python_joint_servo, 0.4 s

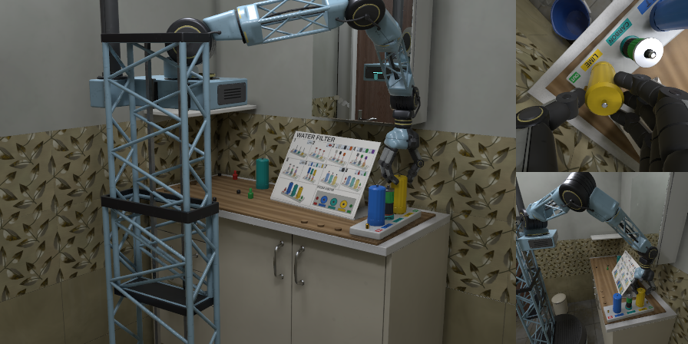R joints 59 74 42 83 -60 47 -126, 693 -409 1029, 0 1 -100, -64 77 1, 49, tips 0 -34 175, 30 25 176, 0 39 178, -30 24 176. Torso joints 853. Base. Camera -1356 -1179 1493, 81 54 -20, 56 -83 0
arm.servo_j([1.030, 1.290, 0.730, 1.445, -1.040, 0.828, -2.192])
arm.gripper.move(0.049)
arm.move_thumb(0.000, -0.034, 0.175)
arm.move_index(0.030, 0.025, 0.176)
arm.move_middle(0.000, 0.039, 0.178)
arm.move_ring(-0.030, 0.024, 0.176)
torso.move(0.853)
base.move(0.000, 0.000, 0.000)

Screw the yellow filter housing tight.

arm.servo_j([0.915, 1.204, 0.519, 1.454, -0.786, 0.702, -1.551])
arm.gripper.move(0.034)
arm.move_thumb(0.000, -0.018, 0.170)
arm.move_index(0.030, 0.023, 0.176)
arm.move_middle(0.000, 0.020, 0.175)
arm.move_ring(-0.030, 0.022, 0.176)
